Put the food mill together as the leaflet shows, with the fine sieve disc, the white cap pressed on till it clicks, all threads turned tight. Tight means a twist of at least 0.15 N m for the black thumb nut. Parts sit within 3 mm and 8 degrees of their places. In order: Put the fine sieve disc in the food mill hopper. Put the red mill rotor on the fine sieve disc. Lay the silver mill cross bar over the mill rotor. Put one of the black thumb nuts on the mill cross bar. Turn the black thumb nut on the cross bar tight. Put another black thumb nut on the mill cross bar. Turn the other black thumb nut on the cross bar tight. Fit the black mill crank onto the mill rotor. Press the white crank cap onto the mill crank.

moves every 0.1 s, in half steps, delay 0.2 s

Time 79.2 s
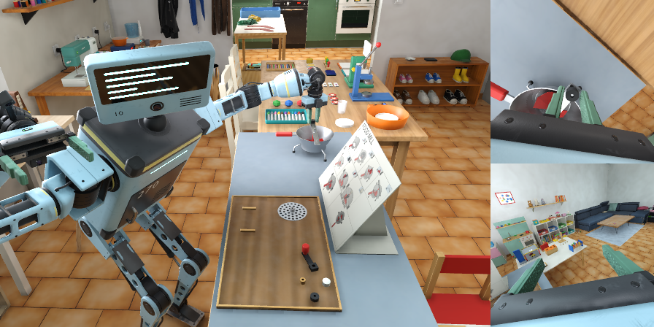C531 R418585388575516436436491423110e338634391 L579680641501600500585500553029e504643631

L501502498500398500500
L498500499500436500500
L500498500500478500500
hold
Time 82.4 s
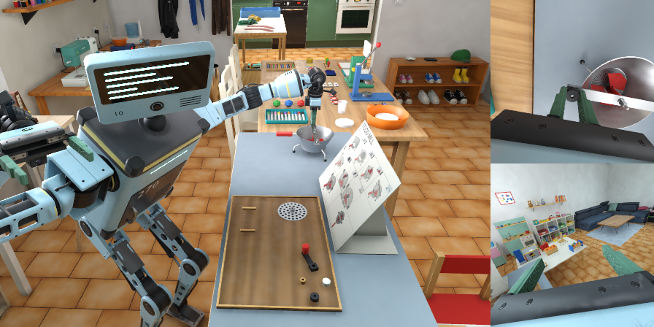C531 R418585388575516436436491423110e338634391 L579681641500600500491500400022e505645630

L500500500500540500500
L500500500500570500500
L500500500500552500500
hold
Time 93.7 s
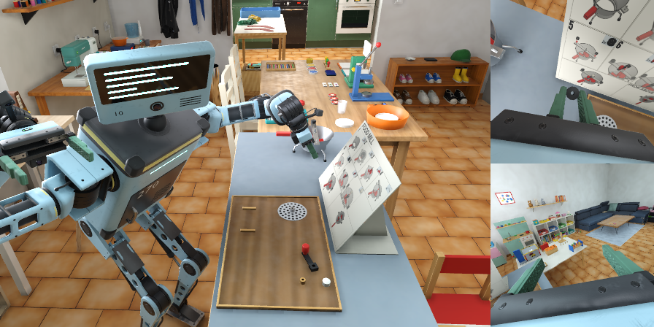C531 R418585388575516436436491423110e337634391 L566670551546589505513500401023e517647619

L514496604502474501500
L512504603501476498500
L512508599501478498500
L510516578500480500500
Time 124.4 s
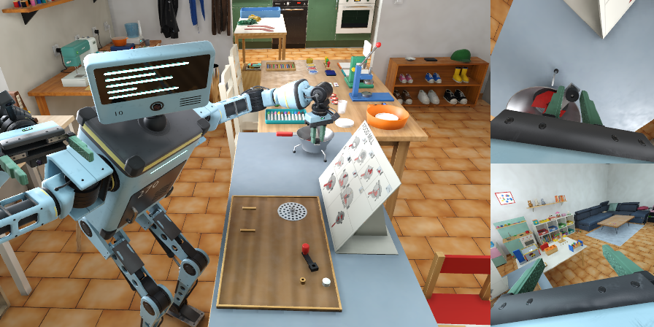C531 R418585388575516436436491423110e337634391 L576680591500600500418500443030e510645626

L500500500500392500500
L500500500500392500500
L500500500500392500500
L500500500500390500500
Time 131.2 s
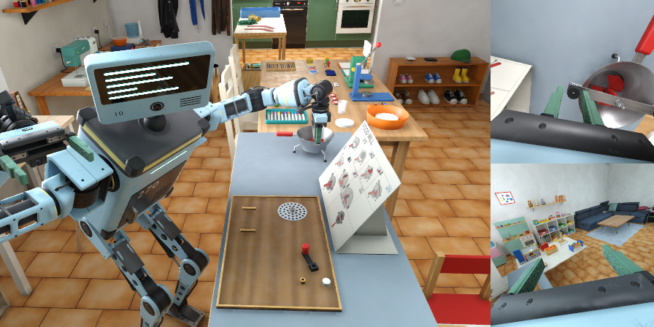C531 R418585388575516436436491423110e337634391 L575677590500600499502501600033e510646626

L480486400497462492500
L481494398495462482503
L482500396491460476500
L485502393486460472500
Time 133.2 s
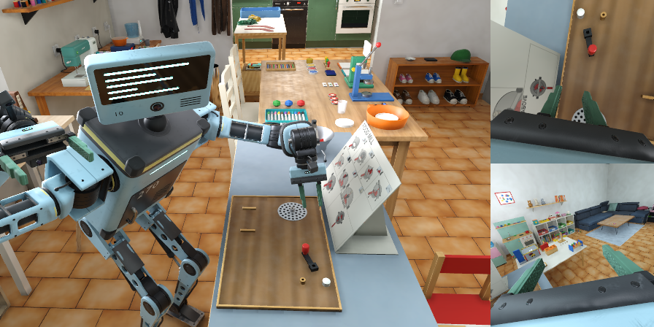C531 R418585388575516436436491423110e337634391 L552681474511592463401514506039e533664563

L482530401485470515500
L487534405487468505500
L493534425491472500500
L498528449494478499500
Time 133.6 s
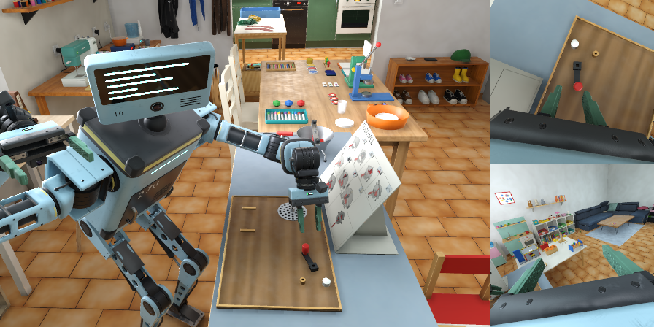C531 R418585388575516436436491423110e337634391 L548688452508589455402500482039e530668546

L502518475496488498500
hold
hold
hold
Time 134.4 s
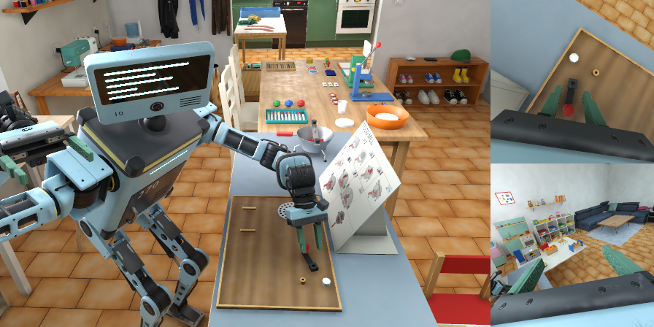C531 R417585388575516436436491423110e337634391 L549696443513588454404500472039e527671540

L505536483
L504526486
L501516492
hold
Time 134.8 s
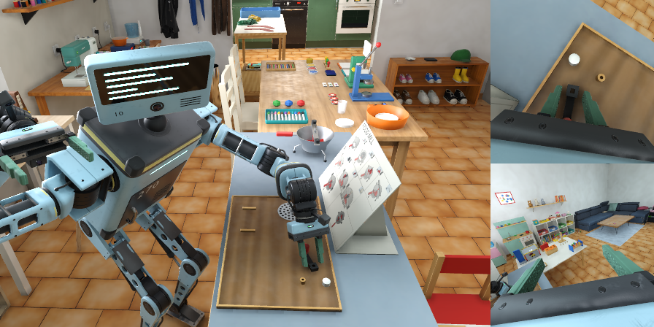C531 R418585388575516436436491423110e337634391 L550704439514587454404500471039e525674537

L500500500
L500498500501500498472
hold
L500500500
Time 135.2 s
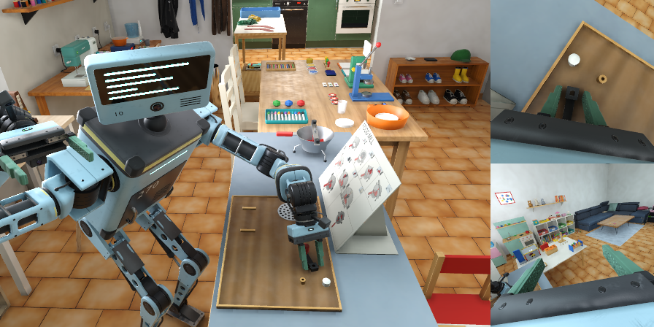C531 R418585388575516436436491423110e337634391 L550704438514587454404501471034e524674537

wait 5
L502502501
hold
hold
hold
L503478514500496500500
L505456533500492500500
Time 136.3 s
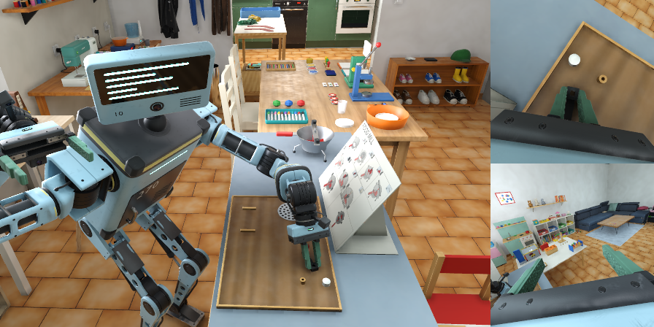C531 R417585388575516436436491423110e337634391 L550704438515587454404501471021e524674537

L511446561500486500500
L513452586501482503500
L516458599499480502500
L515466602500480500500
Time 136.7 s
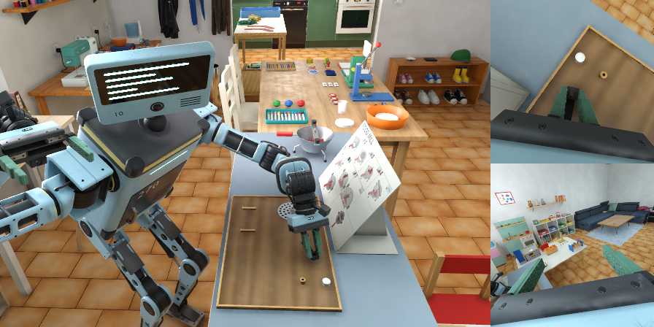C531 R417585388575516436436491423110e337634391 L551695449519587455407501463021e529672547

L514470604502480501500
L514470604502480501500
L515472607502478501500
L515476607502478501500
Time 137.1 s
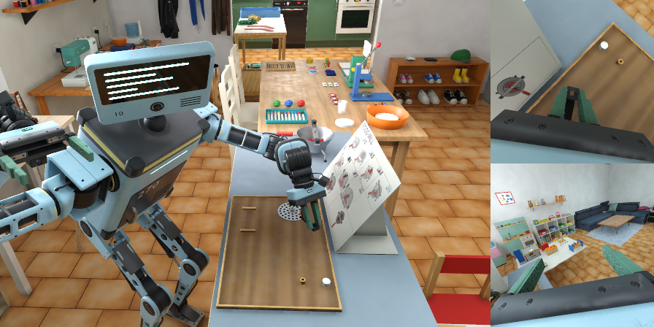C531 R418585388575516436436491423110e337634391 L554689468524587458413501451021e531671562

L516476605500480500500
L516476605499480502500
L515478607501480503500
L515480607502480501500
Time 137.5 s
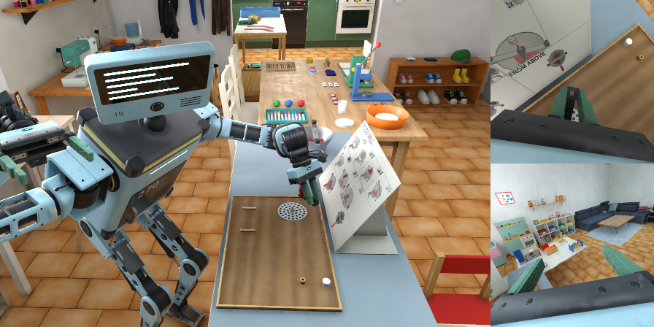C531 R418585388575516436436491423110e337634391 L558682495532587463423501436021e529668586

L515482607500480500500
L515482607500480500500
L515480607502480501500
L515482607502480501500
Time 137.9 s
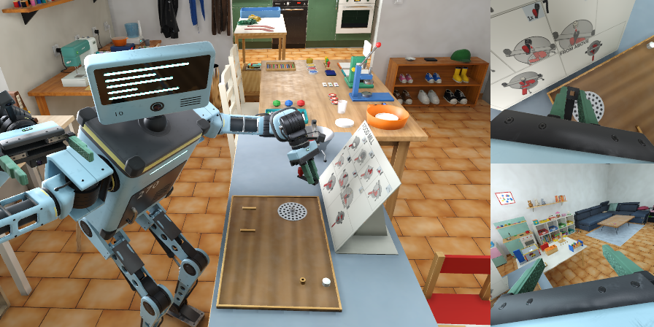C531 R418585388575516436436491423110e337634391 L561678519537587468434500425021e523662606

L516484609500478500500
L514484609500478500500
L513484606502480501500
L515484607502480501500
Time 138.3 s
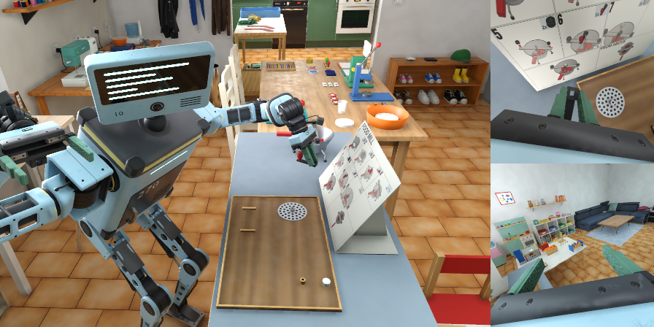C531 R418585388575516436436491423110e337634391 L564674543541587475447500415021e510650625

L514486609500480500500
L514488609500480500500e419410541
L514488609500480500500e426432529
L514490609500480500500e434448522
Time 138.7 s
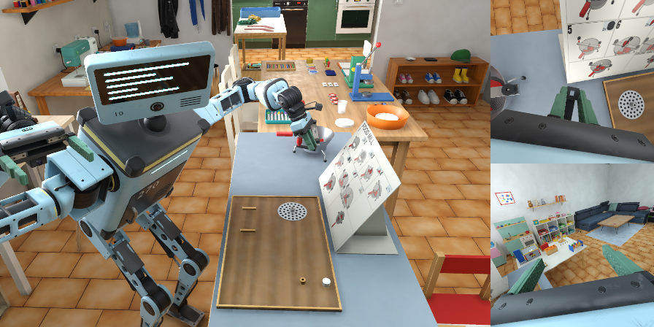C531 R418585388575516436436491423110e337634391 L567671564544588481459501409021e497634635

L514494609502480501500e443462517
L514496609502478501500e451472512
L514500609500478500500e457478510
L513506606500480500500e466486507
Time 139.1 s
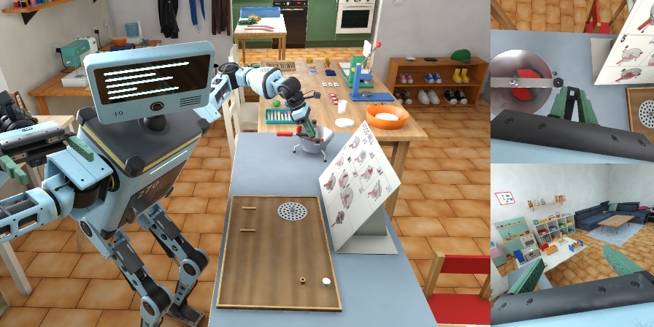C531 R417585388575516436436491423110e337634391 L570669591547588489476501403021e480621641

L512518584500484500500
L508524556502488501500
L503516528
L499504508501498498500
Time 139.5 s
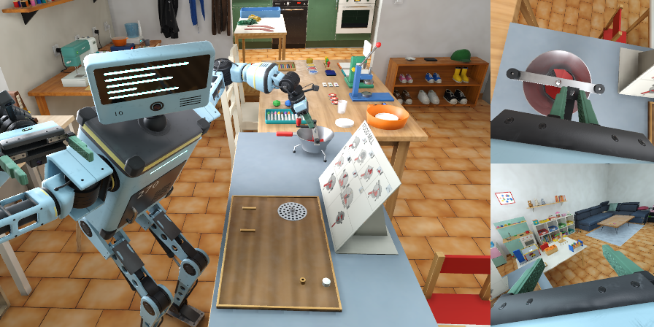C531 R417585388575516436436491423110e337634391 L573671611548588495489500401021e475619642

L499500502
L500500500
L503500499
L513502506
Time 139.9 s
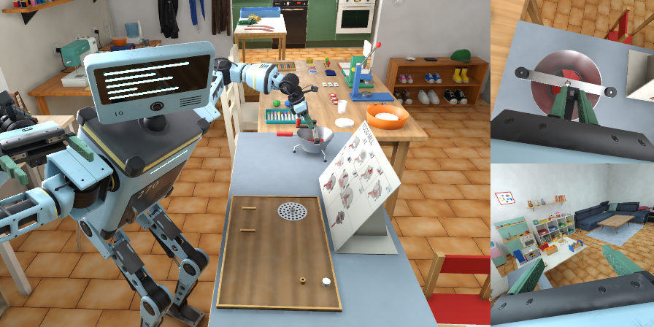C531 R417585388575516436436491423110e337634391 L573672614549587496491501400021e474618642

L524504510
L522506510
L517508507
L509510504499498497500
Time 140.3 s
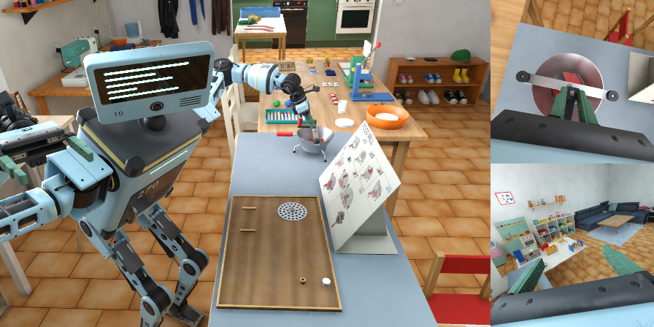C531 R417585388575516436436491423110e337634391 L576673615548587496491501400021e477620642

L506514502
L502514501
L500512500
L500514500500502500500
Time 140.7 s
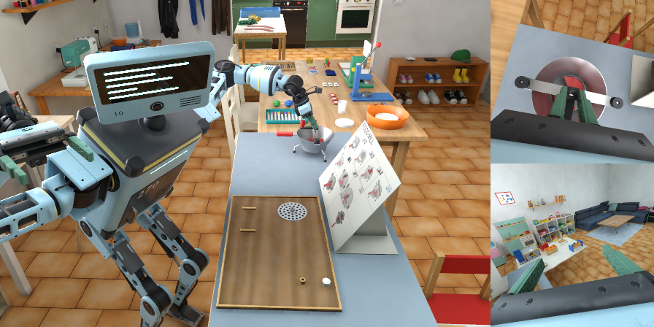C531 R417585388575516436436491423110e337634391 L578676616549587496492500400021e478621642

L500516500
L500512500
L500506500
hold
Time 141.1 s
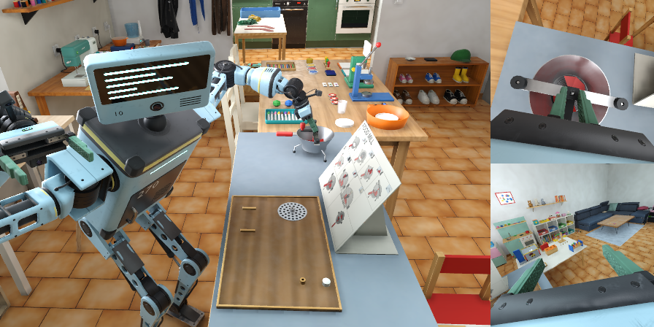C531 R417585388575516436436491423110e337634391 L578678616549587496491500400021e478621642

hold
L500502500
hold
L500502500500500500514
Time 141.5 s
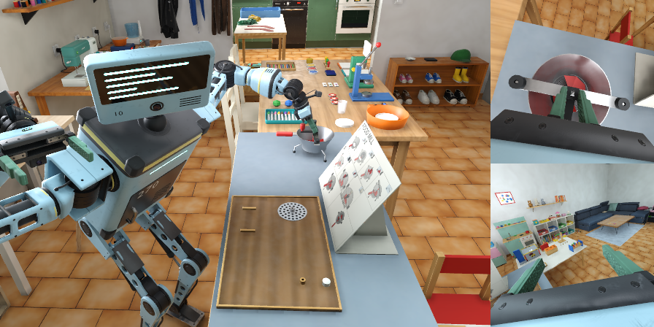C531 R417585388575516436436491423110e337634391 L578679616549587496491500400021e478621642

hold
hold
hold
L501496498
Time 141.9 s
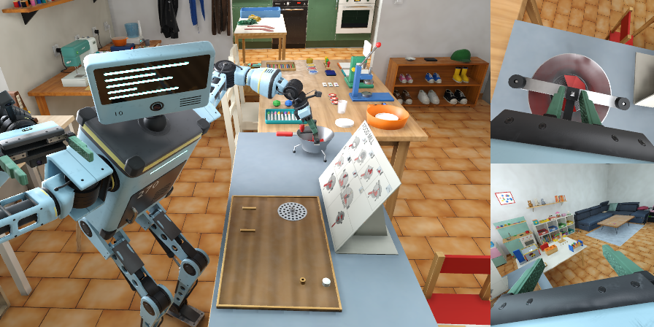C531 R418585388575516436436491423110e337634391 L578679616549587496491500400035e478621642

L498478488500502500500
L496460474
L490462443500504500500e507502499
L485474413500506500500e517508496
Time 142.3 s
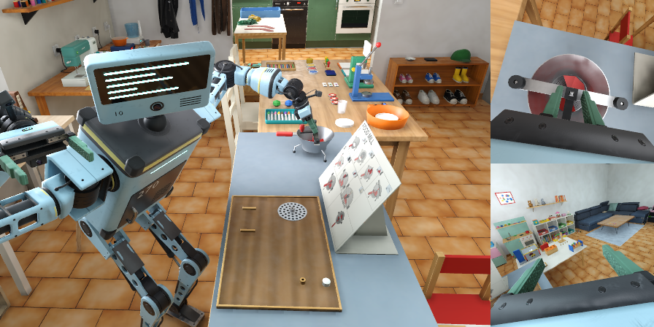C531 R418585388575516436436491423110e337634391 L578676614549587495490500400035e478620641

L483486399500506500500e527512492
L482496396500506500500
L484500397501508498500
L484504397500508500500
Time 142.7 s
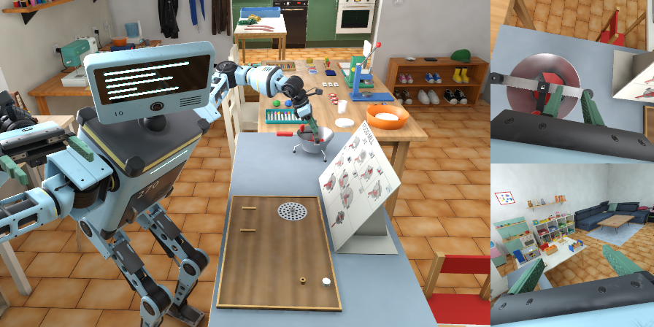C531 R418585388575516436436491423110e337634391 L575671598549587494487500401035e482622641

L483504399498506499500
L484506397498506499503
L484506397498506499500
L484508397501506498500
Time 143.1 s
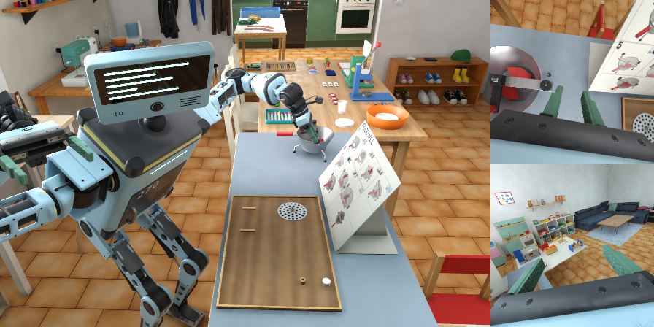C531 R417585388575516436436491423110e337634391 L571671575549586491482501402035e493630637

L484510397501508498500e579602428
L484510397498508499500e571580417
L484508397498506499500e564564412
Re503502497 L482510396501506498500e558556405
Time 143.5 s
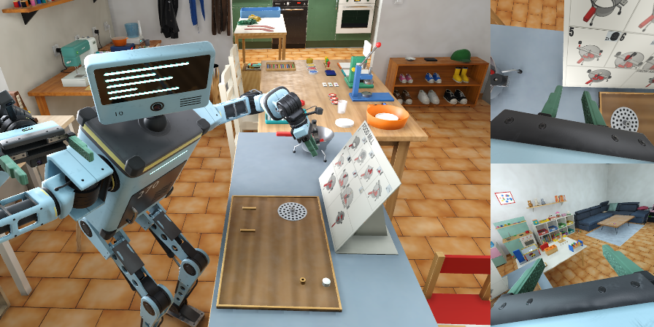C531 R418585388575516436436491423110e337634391 L567673549550586488476500403038e514655620

L484510397501506498500
L484514397500506500500e541528411
L484514397498508499500e535508415
L485512398498508499500e531498420
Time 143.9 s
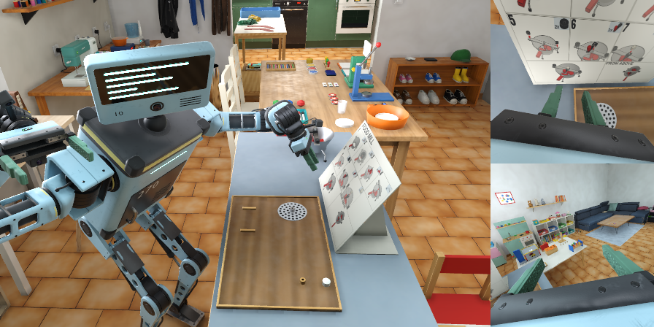C531 R418585388575516436436491423110e338634391 L563676526549586486471500404038e526665599

L484514397498506499500e527492418
L484514397500506500500e522490418
L485514398501508498500e516498413
L485516398499508497500e509508410
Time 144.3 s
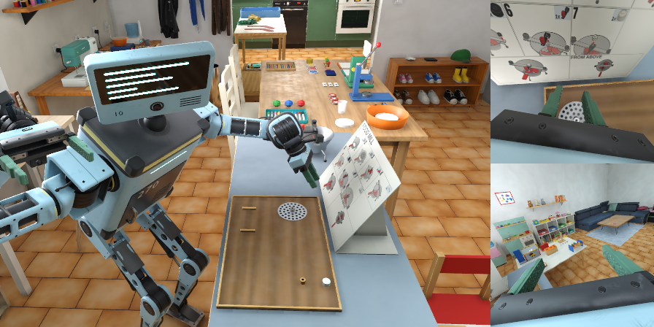C531 R418585388575516436436491423110e338634391 L560678506549585483467500406038e531664585

L483516399498506499500e503508412
L484516397498506499503
L485518398498508499500
L487518399498508499500
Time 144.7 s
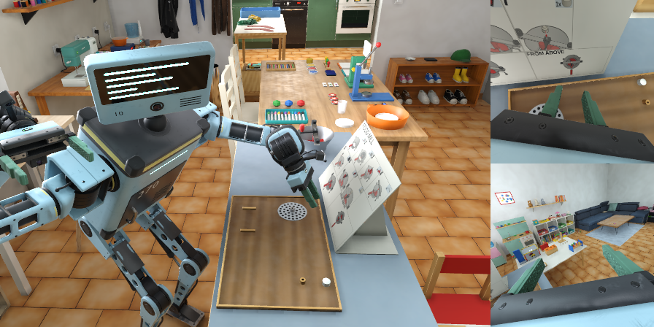C531 R418585388575516436436491423110e337634391 L557682483549585481462501407038e533665565

L487520399498506499500
L487522399499506497500
L487522399499508497500
L491524400498508499500
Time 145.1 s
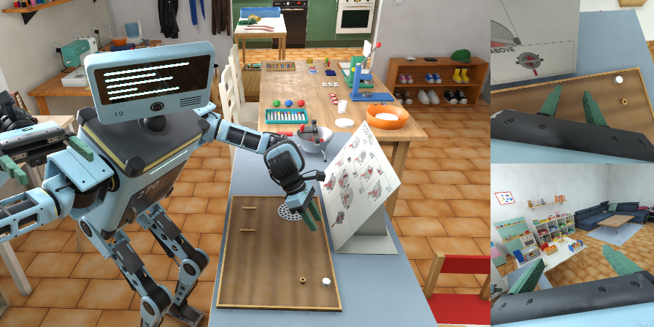C531 R418585388575516436436491423110e337634391 L554687458548585478457500410041e529665540

L493528401498506499500
L496532404498506499500
L501532426498506499500
L506530450498504499500
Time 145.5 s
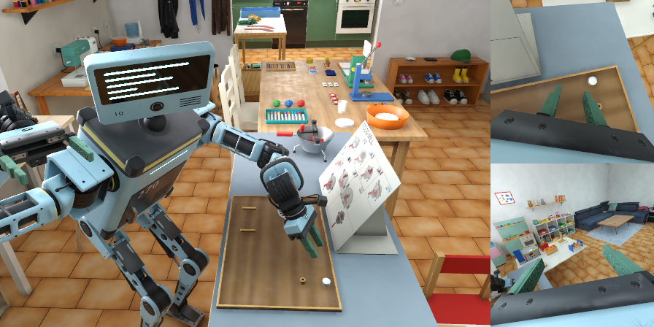C531 R418585388575516436436491423110e337634391 L552693435548584475453501412041e521663522

L506518476
hold
hold
L510516498
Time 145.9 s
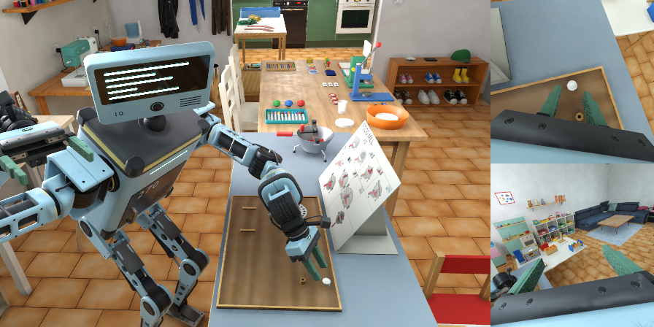C531 R418585388575516436436491423110e337634391 L553697426547584474451500413041e517663516

L516530494
L515532491
L514524493
L509514495
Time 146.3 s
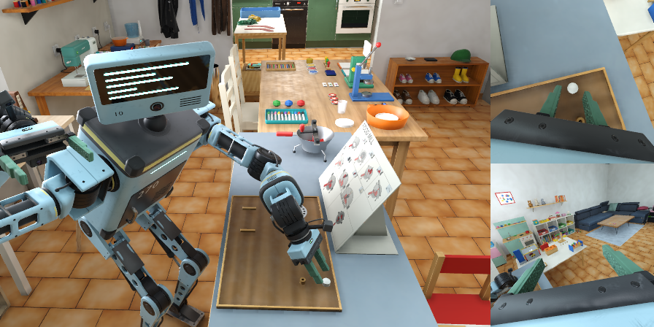C531 R418585388575516436436491423110e337634391 L555702425547584473451500413041e515664515

hold
L500500500
L499500502500500500470
hold
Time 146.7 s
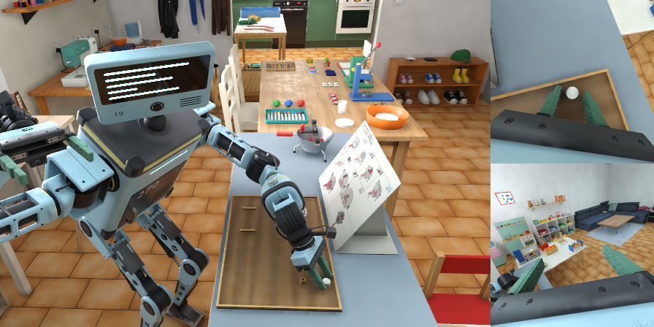C531 R418585388575516436436491423110e337634391 L556704424547584473451500413041e514664514

L500500500
hold
hold
hold
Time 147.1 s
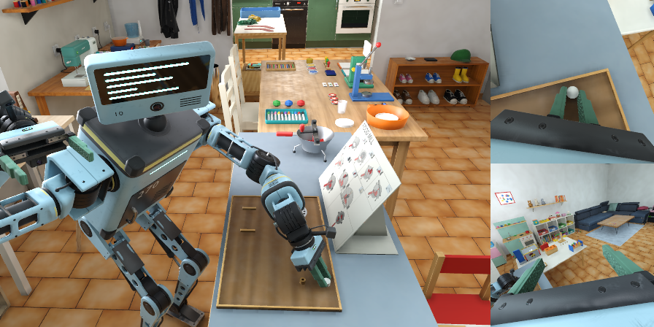C531 R417585388575516436436491423110e337634391 L556704424547584473451500413021e515664514

L503476514500498500500
L505454535500494500500
L509448565500492500500
L509456589500490500500
L513464601502488501500
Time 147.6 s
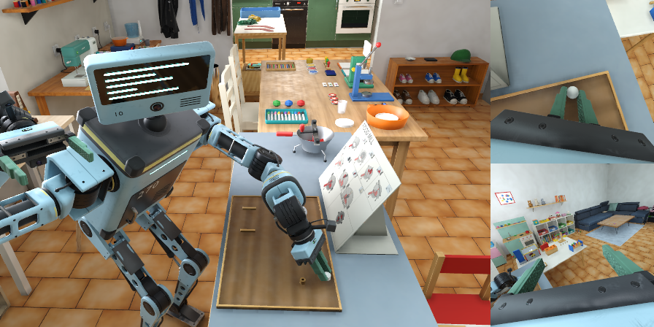C531 R418585388575516436436491423110e338634391 L557699428548584474452500412021e517663517

L511468605502486501500
L512470608502486501500
L513474606502486501500
L512476608502486501500e524490585
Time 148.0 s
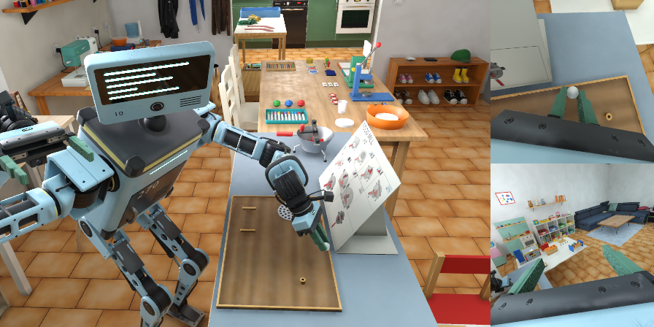C531 R418585388575516436437491423110e338634391 L559689452551584479461500408021e529664540

L512476608502488501500e523480593
L512478608501488503500e516482594
L511480610501486503500
L512480608502486501500
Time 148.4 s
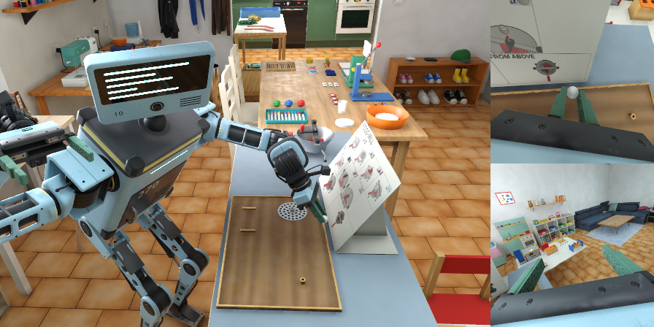C531 R418585388575516436437491423110e338634391 L561684472552584483469500405021e533662555

L512482608500488500500
L511480610500488500500
L511480610502486501500
L510484607501486503500
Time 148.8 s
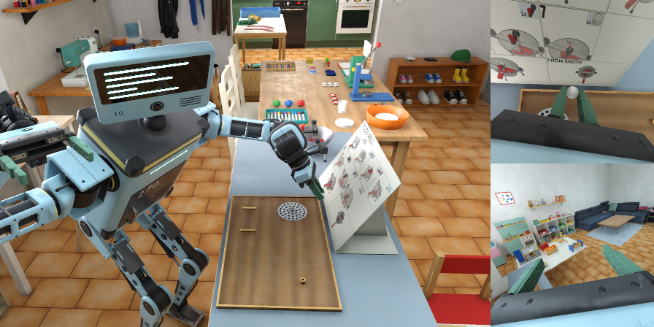C531 R418585388575516436436491423110e338634391 L564680496553584488478500402021e533660575

L510484607499488502500
L512482608500488500500
L512484608502488501500
L510486607502488501500
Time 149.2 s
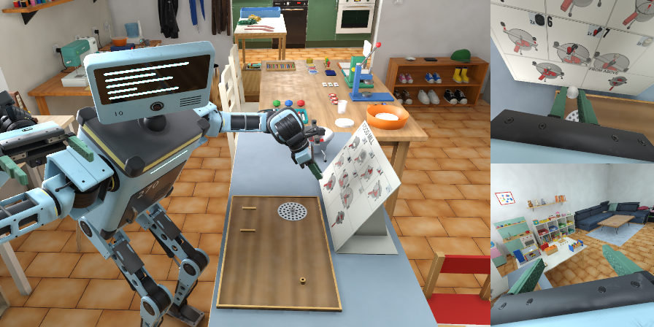C531 R418585388575516436437491423110e338634391 L566675524554584494489500401021e527656601

L510486607500486500500
L512486608500486500500
L511488610502488501500
L510488609502488501500
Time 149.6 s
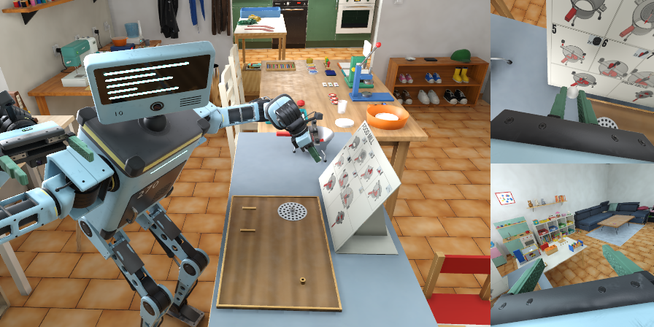C531 R418585388575516436436491423110e338634391 L568672544554584499498500400021e519652615

L510488607500488500500
L512490608500488500500
L511492610500486500500
L510494609500486500500e431460538
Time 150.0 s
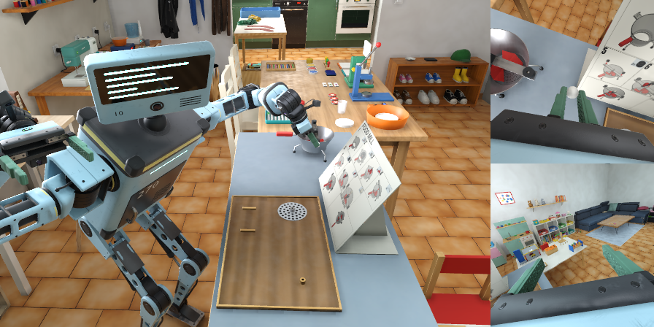C531 R418585388575516436436491423110e338634391 L571669572554584505508500400021e500639634

L510496607500488500500e434468532
L510500607500488500500e441472525
L509506604500488500500e448476519
L507516584500490500500
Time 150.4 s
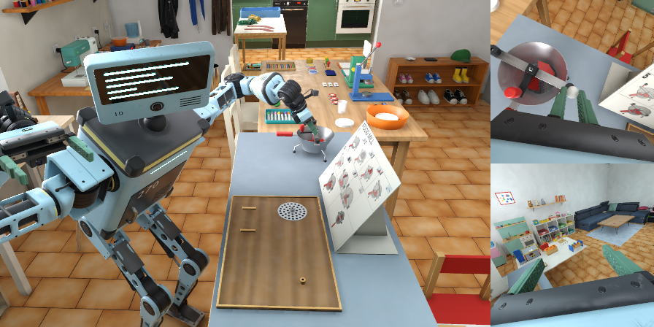C531 R417585388575516436436491423110e338634391 L573668596553584510518500402021e485631641

L505524559502492501500
L502518529
hold
hold
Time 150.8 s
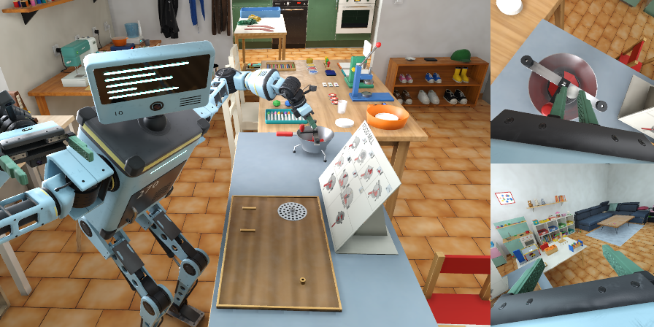C531 R417585388575516436436491423110e338634391 L574671612552584513525500403021e480629643

hold
hold
L509500508
L514500517498500499500
L513502515
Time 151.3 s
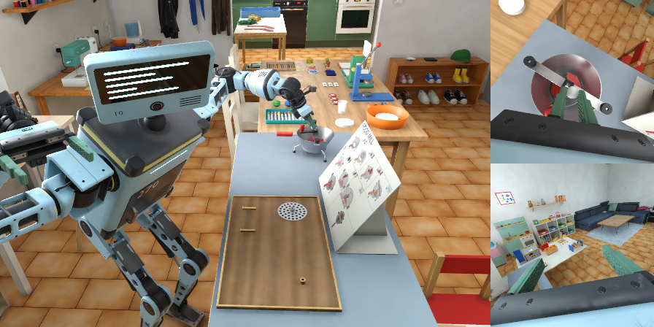C531 R417585388575516436436491423110e338634391 L575672613552584514525501403021e480629643

L509504510
L504506506
L503508503
L502508501
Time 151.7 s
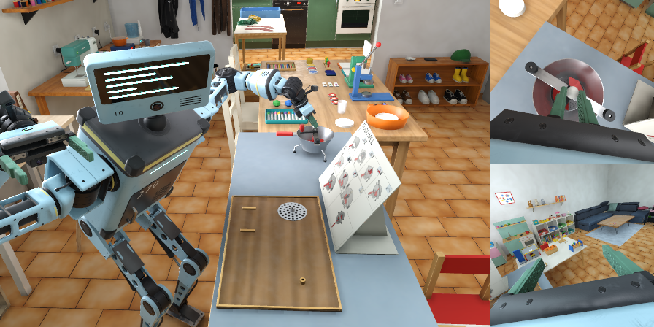C531 R418585388575516436436491423110e338634391 L577673616552584513525500403021e480629643

L500510500
L500510500
L500508500
L500504500
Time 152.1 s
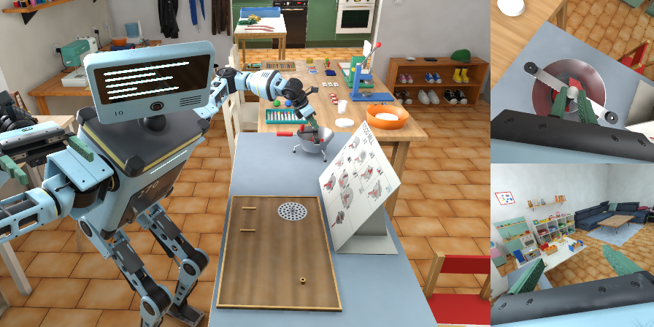C531 R418585388575516436436491423110e338634391 L577674616552584513525500403021e480629643

hold
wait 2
L500506500
L502510501
L502512501
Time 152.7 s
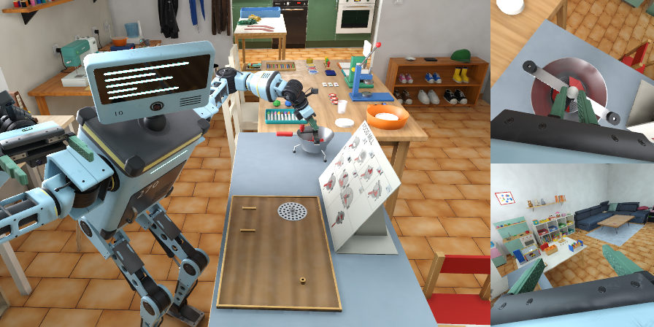C531 R418585388575516436436491423110e338634391 L577676616552584513525500403021e480629643

L502516501
L502516501
L501516503
hold
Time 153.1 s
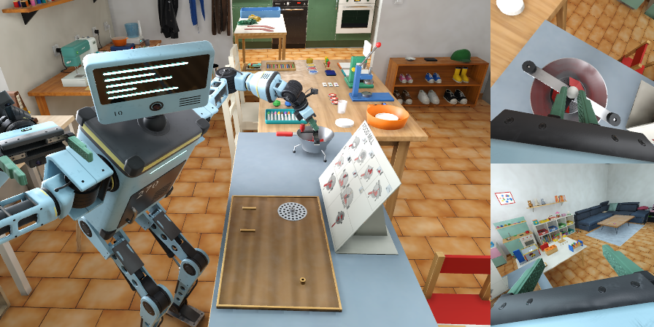C531 R417585388575516436436491423110e338634391 L578676616553584513525500403021e480629643

hold
L500510500
L498506499
L498500499
L497498501
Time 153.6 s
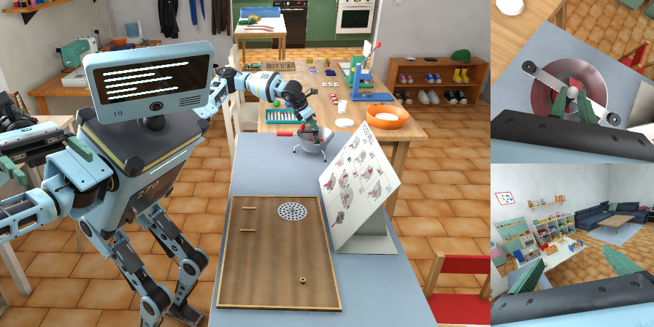C531 R417585388575516436436491423110e338634391 L578676616553584513525499403021e480629643

L499494502
L500492500
hold
hold
